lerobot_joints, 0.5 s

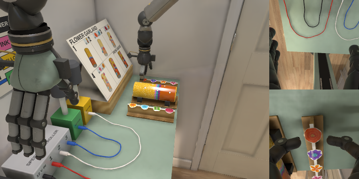R joints 71 52 -120 59 -44 11 -166, 498 -526 63, 0 0 -100, 2 -100 0, 42, tips 0 -31 129, 23 102 129, 0 28 130, -23 102 129. L joints 101 30 -114 98 -70 7 -113, 537 159 307, 0 0 -100, 0 -100 0, 126, tips 0 76 145, 23 -74 147, 0 -74 147, -23 -74 147. Torso joints 945. Base. Camera 310 404 556, 21 -83 -52, -97 -25 0
{"right_j1.pos": 70.7, "right_j2.pos": 52.4, "right_j3.pos": -120.3, "right_j4.pos": 59.2, "right_j5.pos": -44.0, "right_j6.pos": 10.8, "right_j7.pos": -166.2, "right_grip.pos": 33, "right_thumb_x.pos": 0.0, "right_thumb_y.pos": -31.3, "right_thumb_z.pos": 129.5, "right_index_x.pos": 23.0, "right_index_y.pos": 102.3, "right_index_z.pos": 129.5, "right_middle_x.pos": 0.0, "right_middle_y.pos": 28.3, "right_middle_z.pos": 130.0, "right_ring_x.pos": -23.0, "right_ring_y.pos": 102.3, "right_ring_z.pos": 129.5, "left_j1.pos": 101.3, "left_j2.pos": 29.9, "left_j3.pos": -114.1, "left_j4.pos": 98.1, "left_j5.pos": -70.4, "left_j6.pos": 7.0, "left_j7.pos": -112.6, "left_grip.pos": 100, "left_thumb_x.pos": 0.0, "left_thumb_y.pos": 75.8, "left_thumb_z.pos": 144.9, "left_index_x.pos": 23.0, "left_index_y.pos": -74.1, "left_index_z.pos": 146.5, "left_middle_x.pos": 0.0, "left_middle_y.pos": -74.1, "left_middle_z.pos": 146.5, "left_ring_x.pos": -23.0, "left_ring_y.pos": -74.1, "left_ring_z.pos": 146.5, "t1.pos": 944.9, "forward.pos": 0.0, "left.pos": 0.0, "turn_left.pos": 0.0}

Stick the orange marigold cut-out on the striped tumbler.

{"right_j1.pos": 70.0, "right_j2.pos": 52.1, "right_j3.pos": -120.2, "right_j4.pos": 58.8, "right_j5.pos": -43.3, "right_j6.pos": 10.6, "right_j7.pos": -166.0, "right_grip.pos": 32, "right_thumb_x.pos": 0.0, "right_thumb_y.pos": -29.8, "right_thumb_z.pos": 129.3, "right_index_x.pos": 23.0, "right_index_y.pos": 102.2, "right_index_z.pos": 129.6, "right_middle_x.pos": 0.0, "right_middle_y.pos": 28.7, "right_middle_z.pos": 129.8, "right_ring_x.pos": -23.0, "right_ring_y.pos": 102.2, "right_ring_z.pos": 129.6, "left_j1.pos": 101.3, "left_j2.pos": 29.8, "left_j3.pos": -114.1, "left_j4.pos": 98.0, "left_j5.pos": -70.4, "left_j6.pos": 7.1, "left_j7.pos": -112.6, "left_grip.pos": 100, "left_thumb_x.pos": 0.0, "left_thumb_y.pos": 75.8, "left_thumb_z.pos": 144.8, "left_index_x.pos": 23.0, "left_index_y.pos": -74.1, "left_index_z.pos": 146.5, "left_middle_x.pos": 0.0, "left_middle_y.pos": -74.1, "left_middle_z.pos": 146.5, "left_ring_x.pos": -23.0, "left_ring_y.pos": -74.1, "left_ring_z.pos": 146.5, "t1.pos": 944.9, "forward.pos": 0.0, "left.pos": 0.1, "turn_left.pos": 0.0}
